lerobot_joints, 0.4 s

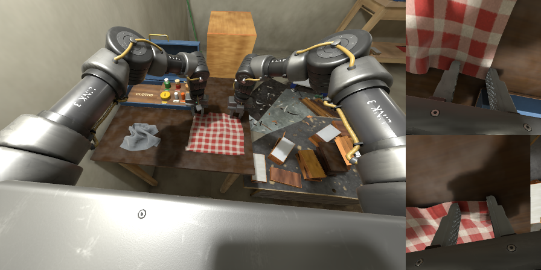R joints 95 6 -127 69 -57 17 -23, 611 -131 13, 1 0 -100, -1 -100 0, 38. L joints 94 -2 -127 62 -58 20 -23, 612 77 13, 0 0 -100, 1 100 0, 38. Torso joints 706. Head 5 58. Camera 118 6 587, 53 4 -85, 9 -100 0
{"right_j1.pos": 95.4, "right_j2.pos": 5.6, "right_j3.pos": -127.5, "right_j4.pos": 68.9, "right_j5.pos": -56.6, "right_j6.pos": 17.2, "right_j7.pos": -22.5, "right_grip.pos": 34, "left_j1.pos": 93.9, "left_j2.pos": -1.9, "left_j3.pos": -126.7, "left_j4.pos": 61.6, "left_j5.pos": -58.2, "left_j6.pos": 20.2, "left_j7.pos": -22.7, "left_grip.pos": 35, "t1.pos": 705.5, "pan.pos": 4.9, "tilt.pos": 58.1}

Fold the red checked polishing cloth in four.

{"right_j1.pos": 95.5, "right_j2.pos": 6.7, "right_j3.pos": -127.6, "right_j4.pos": 69.6, "right_j5.pos": -56.4, "right_j6.pos": 17.0, "right_j7.pos": -23.0, "right_grip.pos": 34, "left_j1.pos": 93.9, "left_j2.pos": -1.0, "left_j3.pos": -126.9, "left_j4.pos": 62.0, "left_j5.pos": -58.2, "left_j6.pos": 20.3, "left_j7.pos": -23.3, "left_grip.pos": 35, "t1.pos": 705.4, "pan.pos": 4.9, "tilt.pos": 58.1}
